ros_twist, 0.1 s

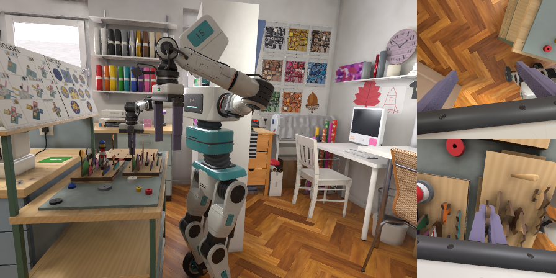R 389 -266 100, 0 0 -100, -91 41 0, 6. L 456 420 289, 0 0 -100, 0 -100 0, 128. Base. Camera 712 1050 416, -53 -83 -17, -85 53 4

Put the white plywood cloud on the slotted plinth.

right_twist: {linear: {x: 0.000, y: 0.001, z: -0.026}, angular: {x: 0.00, y: 0.00, z: 0.00}}
right_gripper: {position: 0.000}
left_twist: {linear: {x: 0.000, y: 0.000, z: 0.000}, angular: {x: 0.00, y: 0.00, z: 0.00}}
left_gripper: {position: 0.128}
cmd_vel: {linear: {x: 0.000, y: 0.000}, angular: {z: 0.00}}
